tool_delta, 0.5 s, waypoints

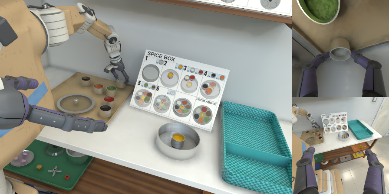R -105 202 307, 44 47 76, 84 8 -54, 126, tips 0 -74 146, 0 74 147. L -69 605 1218, 23 93 29, -78 0 63, 48, tips 0 33 146, 0 -32 146. Base. Camera 659, 6 50 87, 99 -12 0

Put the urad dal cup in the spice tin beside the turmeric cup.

R500500500500500500500 L511473438508499519485t500491498i500514497 B500500500
